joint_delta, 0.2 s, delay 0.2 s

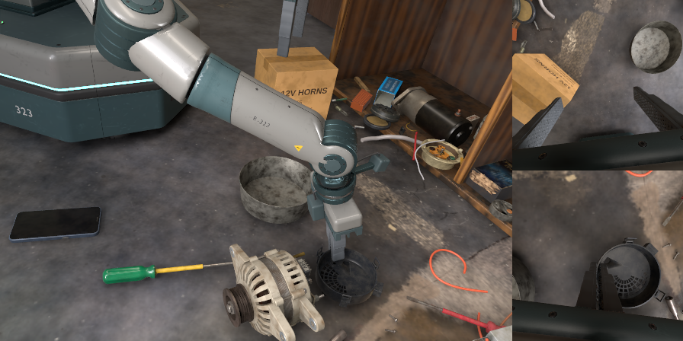R joints 59 28 -76 40 80 -54 -22, 780 -353 36, 22 13 -97, 50 -87 0, 5. L joints 77 15 -82 100 78 -97 83, 557 -6 294, 0 0 -100, 0 -100 0, 128. Torso joints 99. Camera 735 -908 627, -19 76 -62, 94 31 10

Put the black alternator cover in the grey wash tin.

R502507498516496497512495
